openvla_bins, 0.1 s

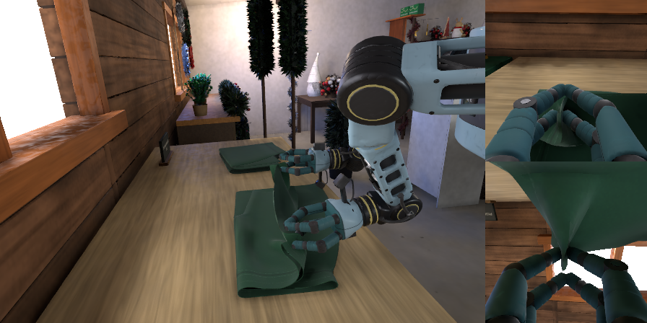R 121 3 910, -100 7 0, 2 31 -95, 1, tips 18 -10 128, 19 7 128, -19 5 127, -19 -5 127. L 102 140 608, -96 28 -4, -12 -30 94, 0, tips 19 3 132, 19 -6 133, -19 -17 129, -19 1 129. Base. Camera 412, -6 -95 -31

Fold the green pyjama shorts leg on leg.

125 121 125 128 128 128 0 128 128 128 128 128 128 128 128 128 128 128 128 126 124 126 128 128 128 0 128 128 128 128 128 128 128 128 128 128 128 128 128 128 128
